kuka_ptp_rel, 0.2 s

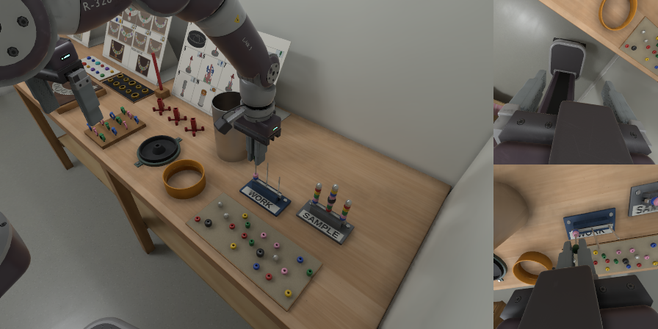R joints 18 60 15 66 0 39 2, 532 -345 117, 0 0 -100, -34 -94 0, 12. L joints -40 24 7 110 0 39 40, 347 -54 293, 0 0 -100, 0 -100 0, 94. Torso joints 870. Base. Camera 50 -518 592, 66 27 -70, 37 -93 -1

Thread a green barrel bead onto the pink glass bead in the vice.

R: PTP_REL {A1 -0.03, A2 1.28, A3 -0.01, A4 -0.92, A5 0.00, A6 -0.34, A7 0.03}
R: GRIP(9.2)
